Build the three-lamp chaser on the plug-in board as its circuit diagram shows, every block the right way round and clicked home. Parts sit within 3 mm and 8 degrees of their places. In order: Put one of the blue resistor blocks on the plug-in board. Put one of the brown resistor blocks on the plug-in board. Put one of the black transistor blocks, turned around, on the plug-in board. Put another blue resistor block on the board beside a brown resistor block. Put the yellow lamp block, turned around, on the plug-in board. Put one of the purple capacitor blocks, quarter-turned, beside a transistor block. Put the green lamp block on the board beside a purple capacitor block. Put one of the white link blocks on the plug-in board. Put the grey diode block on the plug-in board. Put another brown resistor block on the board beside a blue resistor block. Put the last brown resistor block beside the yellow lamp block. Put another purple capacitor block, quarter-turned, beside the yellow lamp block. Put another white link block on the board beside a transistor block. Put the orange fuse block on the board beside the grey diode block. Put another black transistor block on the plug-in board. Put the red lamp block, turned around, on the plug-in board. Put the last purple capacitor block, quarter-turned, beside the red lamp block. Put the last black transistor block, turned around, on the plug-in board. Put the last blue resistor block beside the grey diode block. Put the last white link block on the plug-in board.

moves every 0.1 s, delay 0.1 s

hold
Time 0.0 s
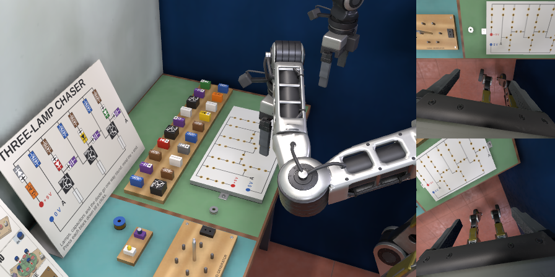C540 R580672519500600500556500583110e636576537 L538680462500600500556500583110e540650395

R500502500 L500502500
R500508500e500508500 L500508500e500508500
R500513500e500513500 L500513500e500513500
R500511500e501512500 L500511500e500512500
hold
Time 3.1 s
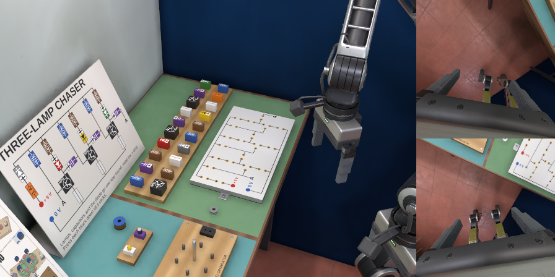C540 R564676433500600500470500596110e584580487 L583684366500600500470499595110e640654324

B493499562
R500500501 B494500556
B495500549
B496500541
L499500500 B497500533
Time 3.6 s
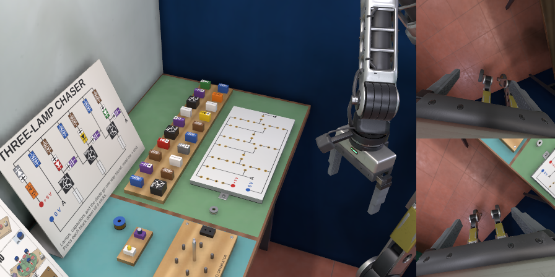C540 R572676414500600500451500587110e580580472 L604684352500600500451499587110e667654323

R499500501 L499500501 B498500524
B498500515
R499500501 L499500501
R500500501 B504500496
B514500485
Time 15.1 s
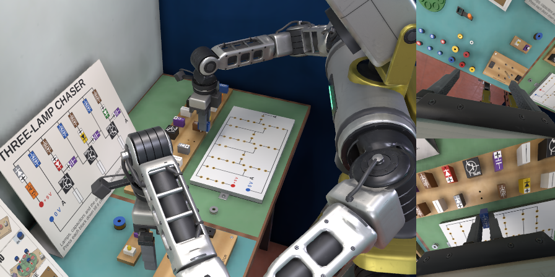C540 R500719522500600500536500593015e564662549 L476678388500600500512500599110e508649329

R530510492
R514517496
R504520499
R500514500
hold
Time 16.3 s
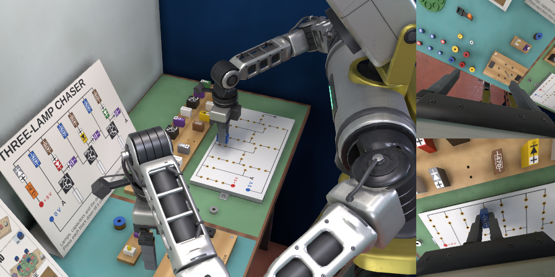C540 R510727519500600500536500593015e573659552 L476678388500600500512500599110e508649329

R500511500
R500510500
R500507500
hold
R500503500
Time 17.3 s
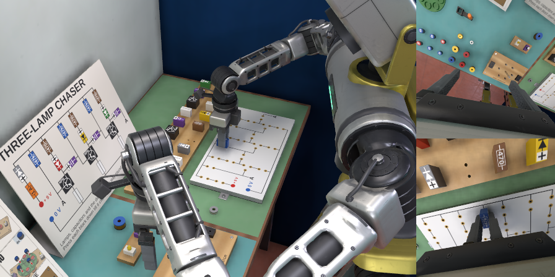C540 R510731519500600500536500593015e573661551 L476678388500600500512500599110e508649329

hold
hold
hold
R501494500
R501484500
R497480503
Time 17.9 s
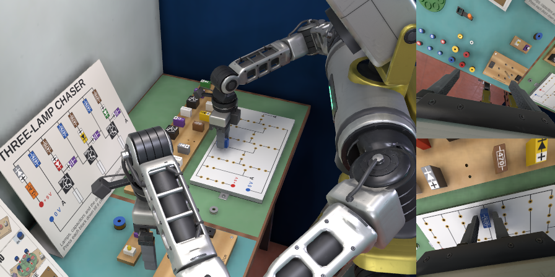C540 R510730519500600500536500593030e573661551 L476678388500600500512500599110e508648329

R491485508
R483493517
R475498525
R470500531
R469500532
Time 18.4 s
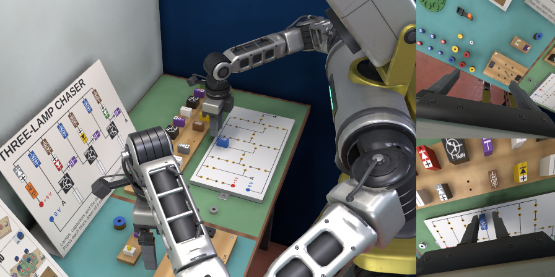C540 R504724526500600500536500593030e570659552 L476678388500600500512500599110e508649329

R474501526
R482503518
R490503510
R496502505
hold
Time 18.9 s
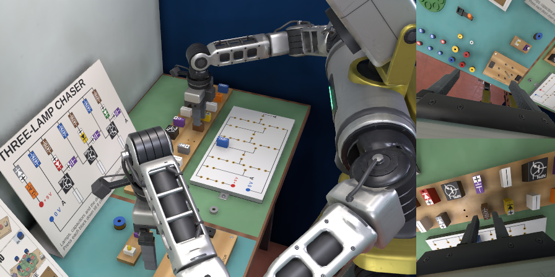C540 R493725538501600499536500593030e563662549 L476678388500600500512500599110e508649329

R500500500
hold
R500505500
R499514500
R499518499
R500515500
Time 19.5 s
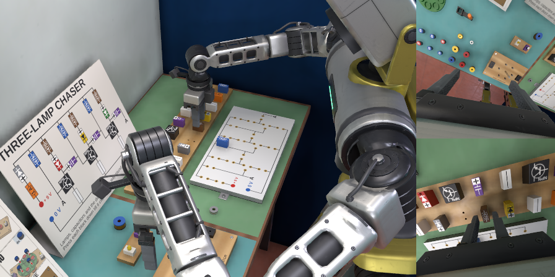C540 R492727538500600500536500593030e563663548 L476678388500600500512500599110e508648329

R501508500
R500503500
hold
hold
R500500500500500500470
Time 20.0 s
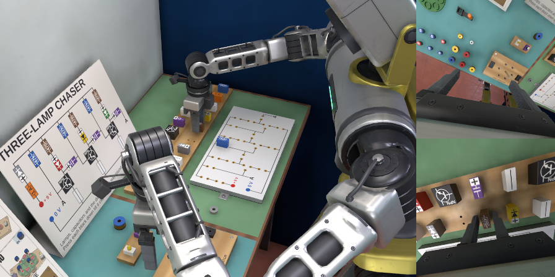C540 R492732538500600500536500593030e562665547 L476678388500600500512500599110e508649329

hold
hold
hold
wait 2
R500493500
R500486500
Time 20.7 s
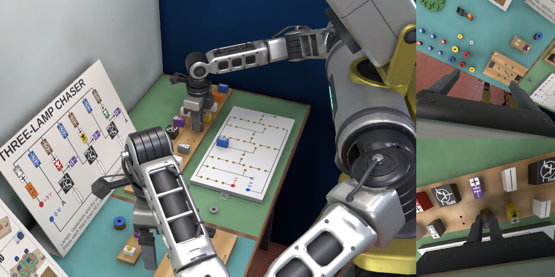C540 R492731538500600500536500593015e562665547 L476678388500600500512500599110e508649329

R500479500e501488506
R502477501
R509477504
R519482509
R535490517500500500500
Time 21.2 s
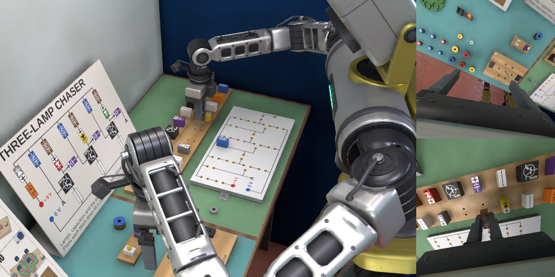C540 R495720539500600500536500593015e564659550 L476678388500600500512500599110e508648329

R547496523
R551499525
R548500523
R536505517
R523510511
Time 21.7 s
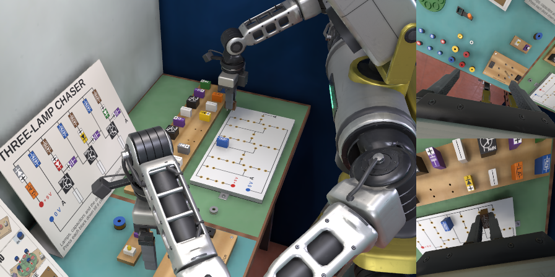C540 R520719551500600500536500593015e582628558 L476678388500600500512500599110e508648329

R512516506
R504519503
R500514500
hold
hold
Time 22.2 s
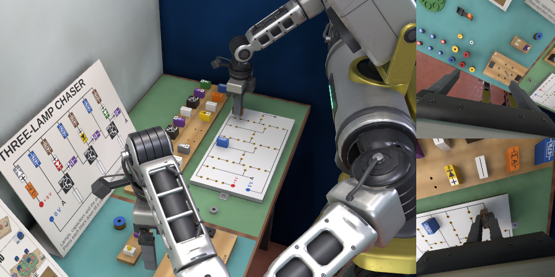C540 R523726552500600500536500593015e582630558 L476678388500600500512500599110e508648329

hold
R500502500
R500505500
R500509500
R500511500
R501511500
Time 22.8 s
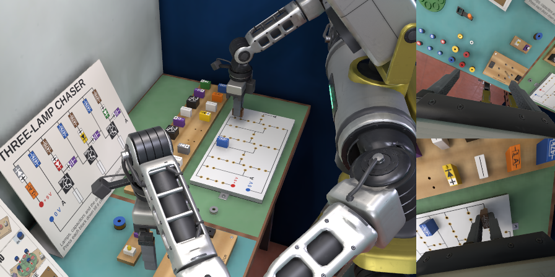C540 R523728552500600500536500593015e582632558 L476678388500600500512500599110e508648329

R500510500
R500507500
hold
R500503500
R500500500
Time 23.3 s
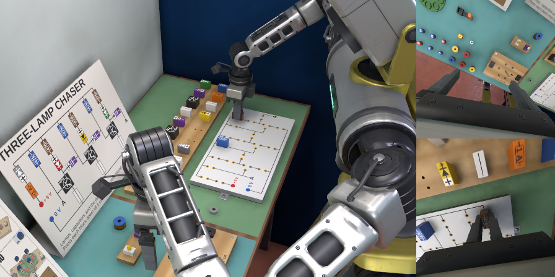C540 R523731552500600500536500593015e582635558 L476678388500600501512500599110e508648329

hold
R500499500
hold
hold
R500499500500500500515
hold
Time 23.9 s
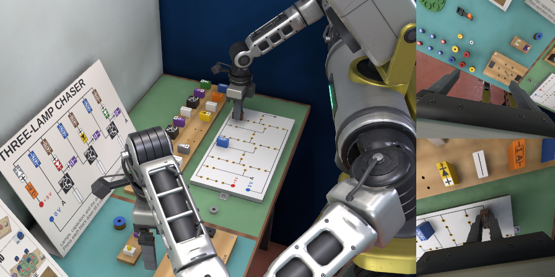C540 R523731552500600500536500593026e582635558 L476678388500600500512500599110e508648329

hold
hold
R500495500
R500484500
R496480502
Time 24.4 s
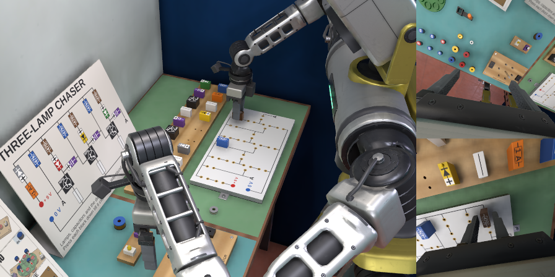C540 R523728552500600500536500593030e582632558 L476678388500600500512500599110e508648329

R489485505
R479493510500500500516
R467498516
R457500521
R449501524
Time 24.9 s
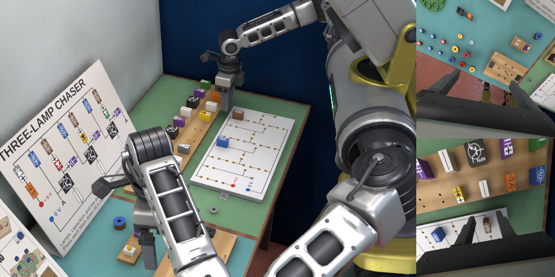C540 R512724558500600500536500593046e580639558 L476678388500600500512500599110e508648329

R448501524
R454500521
R465501516
R476503511
R487503507
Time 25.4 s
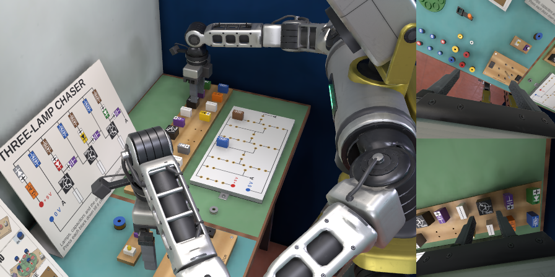C540 R490724569500600499536501593046e560659549 L476678388500600500512500599110e508648329

R495502504
hold
hold
R500500500
R499505500
R499514500
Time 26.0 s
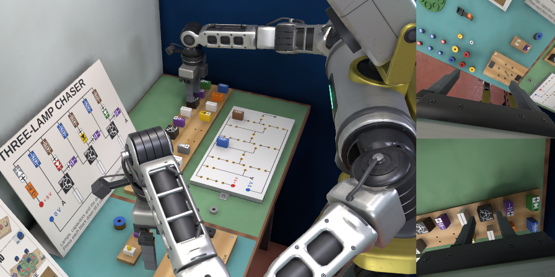C540 R487725570500600500536500593046e555660547 L476678388500600500512500599110e508648329

R499518500
R500515500
R500508501
R500503500
hold
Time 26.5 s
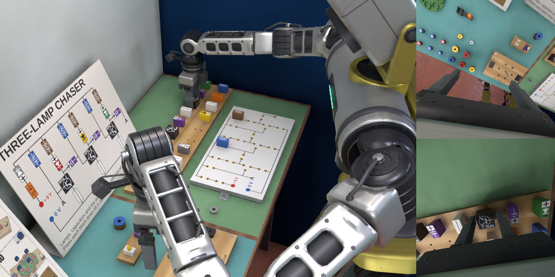C540 R487732570500600500536500593046e554663546 L476678388500600500512500599110e508648329

R500500500500500500460
R500500500500500500460
R500500500500500500467
hold
hold
R500500500
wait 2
R500493500
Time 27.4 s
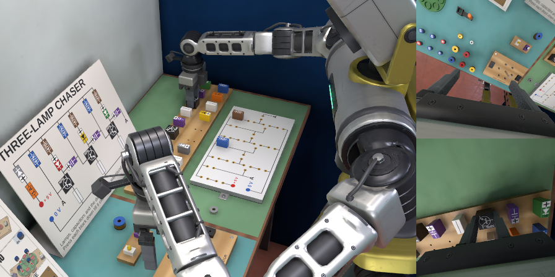C540 R487732570500600500536500593033e553663546 L476678388500600500512500599110e508648329

R500486500
R500479500
R501476500500499500500
R504477498500494500500e508487510
R509481496499486500500
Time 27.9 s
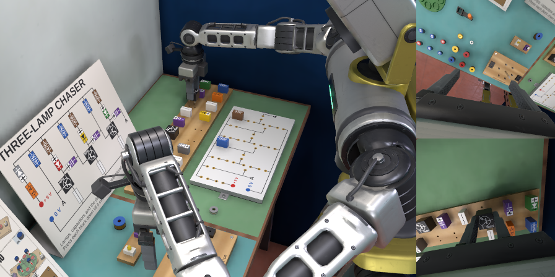C540 R488721570500600501533499594033e556658549 L476678388500600500512500599110e508648329

R516489493499475500500
R523497489500464500500
R529500486500455500500
R532500485500450500500
R533500485500448499500
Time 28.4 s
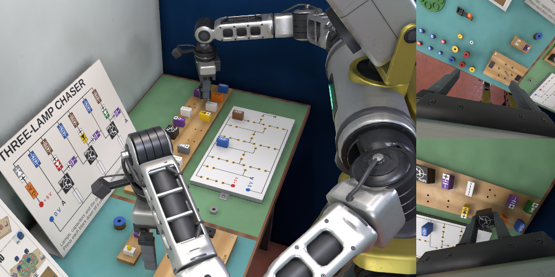C540 R500719564499600501466499594033e571650555 L476678388500600500512500599110e508648329

R534500484500447499500
R534500484499447500500
R534500484499447500500
R533500484500446499500
R534500484500446499500
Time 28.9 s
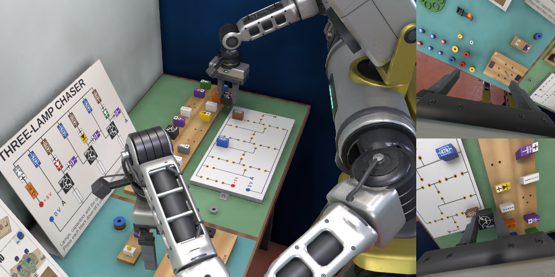C540 R516719556500600500406499533033e580634558 L476678388500600500512500599110e508648329

R534500484499447500500
R534500485499447500500
R533500484500447500500
R533500485500448500500
R529500486500453500500
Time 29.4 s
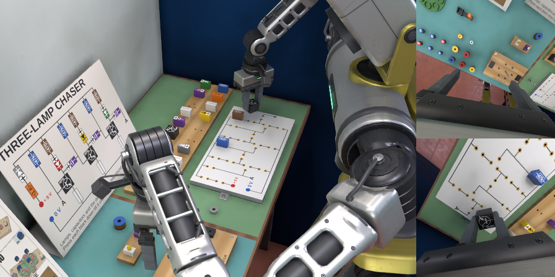C540 R536719546500600500426500433033e584610556 L476678388500600500512500599110e508648329

R525501489500461500500
R518505492500472500500
R511510495500482499500
R505516497
R501519499500498500500
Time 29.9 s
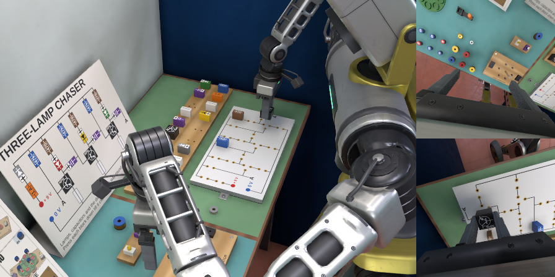C540 R544723542500600500464500407033e583609556 L476678388500600500512500599110e508648329

R500513500
hold
R500500500
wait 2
R500503500
R500505500
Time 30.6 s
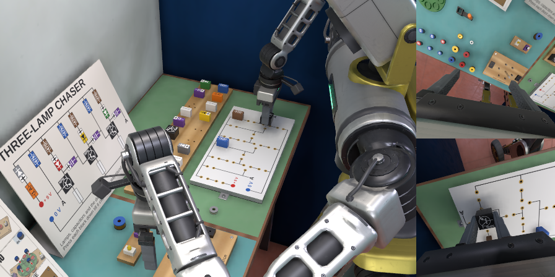C540 R544726542500600500464500407033e583612557 L476678388500600500512500599110e508648329

R500508500
R500510501
R500511500
R500510500
R500507500
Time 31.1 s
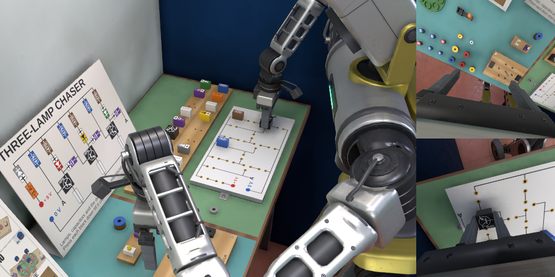C540 R544731542500600500464500407033e583617558 L476678388500600500512500599110e508648329

hold
R500502500
R500500500
R500499500
hold
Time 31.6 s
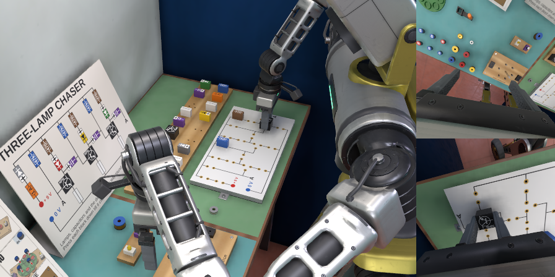C540 R544731542500600500464500407033e583617558 L476678388500600500512500599110e508648329

hold
R500499500500500500515
R500499500500500500513
hold
hold
R500495500
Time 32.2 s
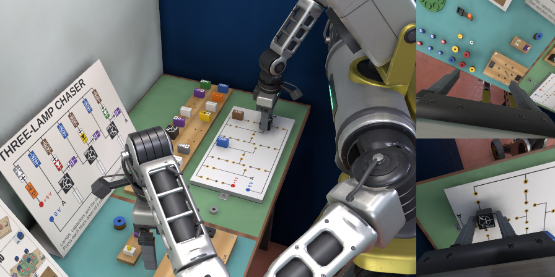C540 R544731542500600500464500407046e583617558 L476678388500600500512500599110e508648329

R500484500
R498480501500503500500
R496486505500509500500
R493493511500520500484
R489498517500531500500
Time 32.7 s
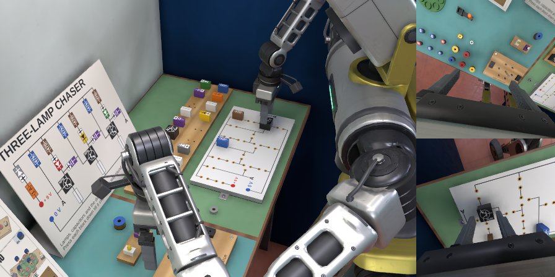C540 R543724543500600500455500411046e583610556 L476678388500600500512500599110e508648329

R485500522500540500500
R482500525500548500500
R481500527500552500500
R481500528500553500500
R481500528500553500500
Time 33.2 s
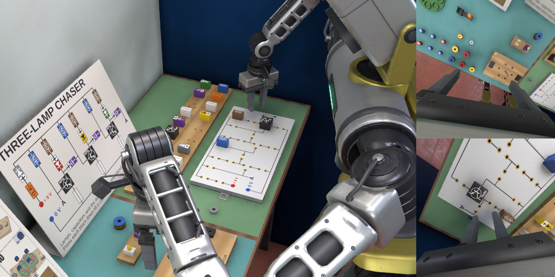C540 R535724556500600500404500472030e583616557 L476678388500600500512500599110e508648329

R481500528500553500500
R481500528500553500500
R481500528500553500500
R481500528501553500500
R481500528501553500500
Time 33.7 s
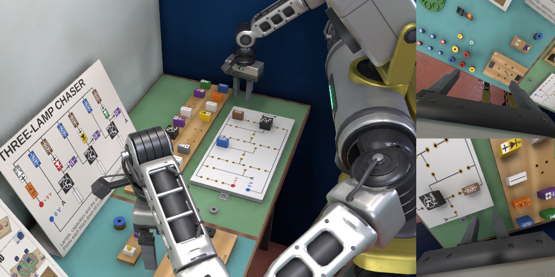C540 R525724571500600499424500564030e582629558 L476678388500600500512500599110e508648329

R481500528500553500500
R481500528500553500500
R482500526501550500500
R484500522501543500500
R488501517501533500500
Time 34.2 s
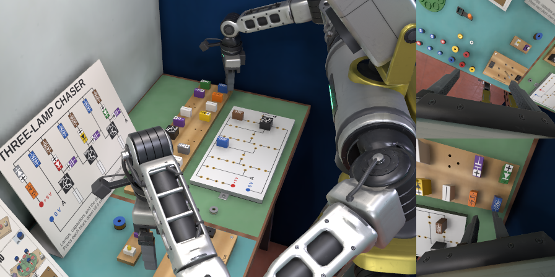C540 R516724585500600499500501600030e577642557 L476678388500600500512500599110e508648329

R492503512500523500500e487510497
R496504507500513500500
R498502503
hold
hold
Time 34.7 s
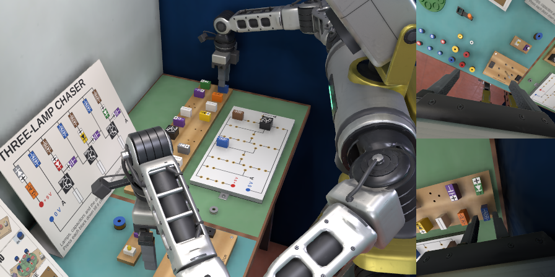C540 R512725590500600499537500593030e572648556 L476678388500600500512500599110e508649329

R500510500
R500518500
R500518500
R500511501
R500505500
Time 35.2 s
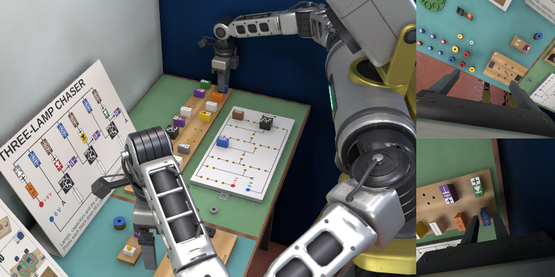C540 R512731590500600499536500593030e570652554 L476678388500600500512500599110e508649329

hold
hold
R500500500500500500470
hold
hold
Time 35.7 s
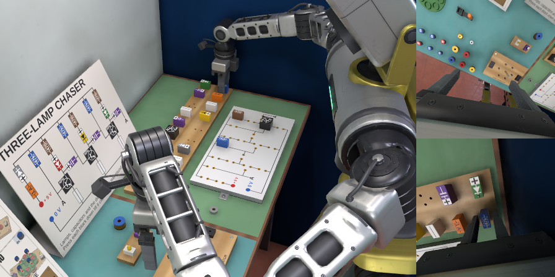C540 R512732590500600500536500593017e570652554 L476678388500600500512500599110e508649329

hold
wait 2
R499493500
R500486500
R500479500
R500476499
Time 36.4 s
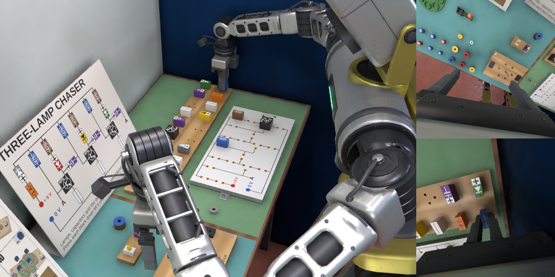C540 R512726590500600500536500593015e571649555 L476678388500600500512500599110e508649329

R501477494
R503481485500500500500
R505489473
R506496462
R508500453
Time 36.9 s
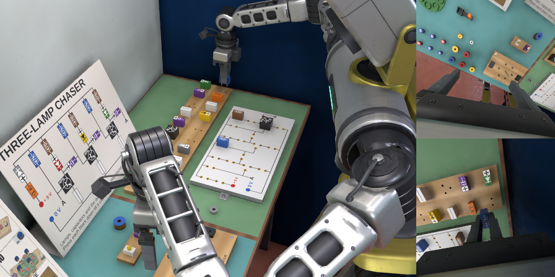C540 R514719580500600501536500593015e578639558 L476678388500600500512500599110e508649329

R509501447
R509501444
R509500444
R508500450
R507501459
